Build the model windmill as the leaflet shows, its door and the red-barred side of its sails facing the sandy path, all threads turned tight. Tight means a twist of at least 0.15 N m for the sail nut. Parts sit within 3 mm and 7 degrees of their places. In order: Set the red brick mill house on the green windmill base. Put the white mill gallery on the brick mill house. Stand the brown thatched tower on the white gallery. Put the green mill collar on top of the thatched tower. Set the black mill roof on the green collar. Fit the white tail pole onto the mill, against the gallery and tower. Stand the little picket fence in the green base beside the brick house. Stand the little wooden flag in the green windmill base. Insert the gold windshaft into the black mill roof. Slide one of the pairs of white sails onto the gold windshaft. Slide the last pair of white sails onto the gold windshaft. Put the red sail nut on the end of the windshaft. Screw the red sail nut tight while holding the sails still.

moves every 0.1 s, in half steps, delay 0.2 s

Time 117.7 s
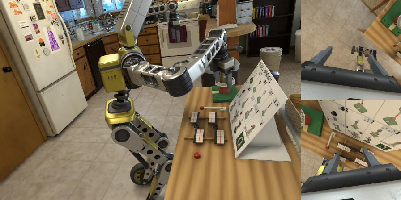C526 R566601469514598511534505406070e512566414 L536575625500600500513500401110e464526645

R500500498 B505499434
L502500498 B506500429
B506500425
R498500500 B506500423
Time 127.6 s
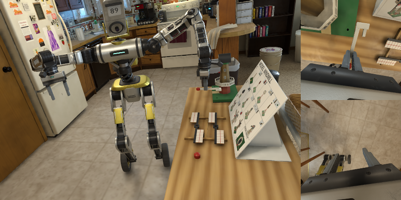C526 R364601505509598485402505479070e316566568 L561633538500600499469499405008e561538596

L499434582e449454583
L499434580e455484599
L499436578e463514610
L499444572e467530602
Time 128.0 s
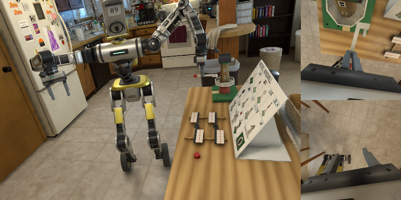C526 R364601505509598485402506479070e316566568 L561618556500600499469499405008e550524613

L499456554e475532576
L500470536e485526548
L502484518e494514522
Le500504506
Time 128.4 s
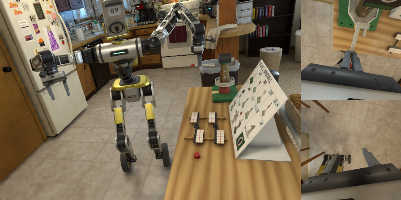C526 R364601505509598485402506479070e316566568 L561607570500600499469499405008e543529635

hold
L500500500
B501500501
B505500507
B511500517
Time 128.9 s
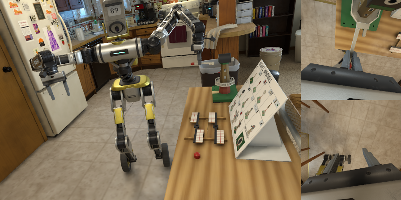C526 R364601505509598485402505479070e316566568 L561606571500600500469500405008e542531638

B518501529
R502500498 B525501540
L502502500 B531501549
B537502558
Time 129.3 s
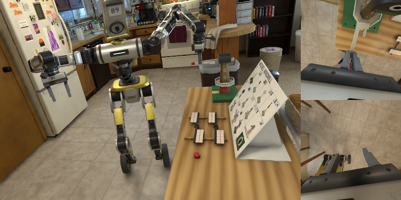C526 R369601497510598485404506474070e318566557 L563606573500600499473499404008e541531639

R502502498 L500500500500498500500 B541502565
L502500500 B545503571
B547503575
B548504577
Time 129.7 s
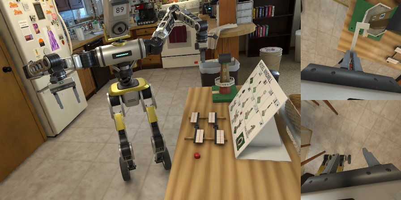C526 R391601471512598487409506458070e330566522 L569606579500600499491499400008e536531641

B548504578
L500500502 B548503577
B546503573
B543503568
